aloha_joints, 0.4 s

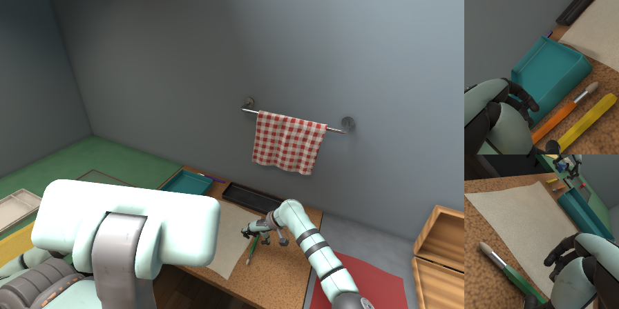R joints 69 31 -45 77 112 -88 -21, 547 -17 837, 0 0 -100, -7 100 0, 27, tips 13 11 91, 13 66 91, 5 37 63. L joints -8 55 15 133 61 -77 51, 420 382 843, 17 0 -98, -98 -2 -17, 28, tips 13 -11 91, 13 -66 91, 5 -37 62. Torso joints 185. Base. Camera 11 -152 1559, 76 34 -55, 43 -90 4
[-0.131, 0.965, 0.267, 2.326, 1.068, -1.336, 0.890, 0.34, 0.013, -0.011, 0.091, 0.013, -0.066, 0.091, 0.005, -0.037, 0.062, 1.209, 0.535, -0.786, 1.337, 1.962, -1.533, -0.371, 0.34, 0.013, 0.011, 0.091, 0.013, 0.066, 0.091, 0.005, 0.037, 0.063, 0.185, 0.000, 0.000, 0.000]

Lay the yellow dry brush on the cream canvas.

[-0.145, 0.893, 0.202, 2.271, 0.962, -1.244, 0.809, 0.23, 0.013, -0.017, 0.090, 0.013, -0.059, 0.091, 0.005, -0.037, 0.063, 1.186, 0.523, -0.786, 1.310, 1.952, -1.526, -0.421, 0.23, 0.013, 0.016, 0.091, 0.014, 0.058, 0.091, 0.005, 0.037, 0.063, 0.185, 0.000, 0.000, 0.000]
